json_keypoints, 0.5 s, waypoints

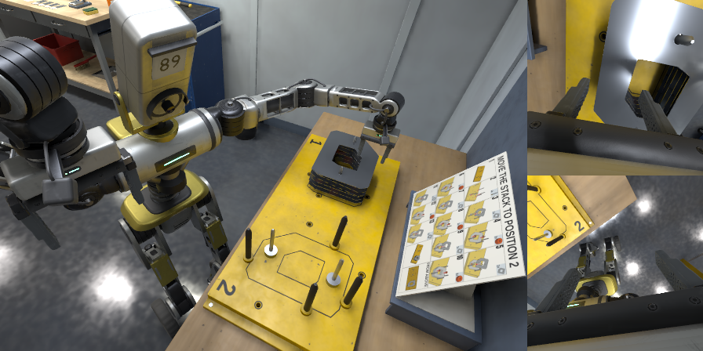R 332 -230 466, 0 0 -100, 0 -100 0, 110. L 373 593 148, -1 2 -100, -94 -35 0, 72. Base. Camera 675 -241 814, -50 50 -70, 68 73 4
{"right": {"points": [331.7, -229.6, 585.5, 331.9, -164.6, 465.5, 331.7, -294.6, 465.5]}, "left": {"points": [374.0, 591.0, 267.7, 330.1, 577.5, 147.8, 416.0, 609.4, 147.7]}, "base": [0.0, 0.0, 0.000]}

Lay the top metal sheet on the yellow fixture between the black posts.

{"right": {"points": [331.5, -229.3, 585.5, 331.7, -164.3, 465.5, 331.5, -294.3, 465.4]}, "left": {"points": [373.5, 591.1, 221.9, 330.4, 577.2, 101.7, 416.0, 609.9, 102.2]}}
